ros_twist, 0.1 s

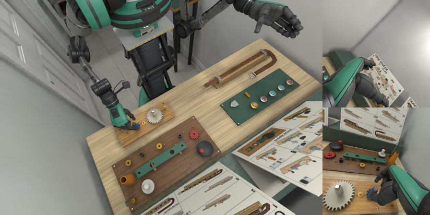R 379 -292 83, 15 30 -94, 93 -36 3, 17, tips 15 24 124, 15 70 125, 6 43 72, -10 40 64, -21 39 59. L 486 260 392, 80 -60 -5, -60 -80 -2, 96, tips 15 12 123, 21 -106 124, 4 -106 125, -13 -107 122, -28 -104 102. Base. Camera 684 -247 770, -40 14 -91, 51 86 -9

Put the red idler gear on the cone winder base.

right_twist: {linear: {x: 0.072, y: 0.087, z: 0.072}, angular: {x: -0.28, y: 0.03, z: 0.32}}
right_gripper: {position: 0.034}
right_thumb: {thumb_x: -0.001, thumb_y: -0.055, thumb_z: -0.008}
right_index: {index_x: 0.000, index_y: 0.053, index_z: 0.000}
right_middle: {middle_x: 0.000, middle_y: 0.000, middle_z: 0.000}
right_ring: {ring_x: 0.000, ring_y: 0.000, ring_z: 0.012}
right_little: {little_x: 0.000, little_y: 0.000, little_z: 0.000}
left_twist: {linear: {x: 0.000, y: 0.000, z: 0.000}, angular: {x: 0.00, y: 0.00, z: 0.00}}
left_gripper: {position: 0.096}
left_thumb: {thumb_x: 0.000, thumb_y: 0.000, thumb_z: 0.000}
left_index: {index_x: 0.000, index_y: 0.000, index_z: 0.000}
left_middle: {middle_x: 0.000, middle_y: 0.000, middle_z: 0.000}
left_ring: {ring_x: 0.000, ring_y: 0.000, ring_z: 0.000}
left_little: {little_x: 0.000, little_y: 0.000, little_z: 0.000}
cmd_vel: {linear: {x: 0.000, y: 0.000}, angular: {z: 0.00}}
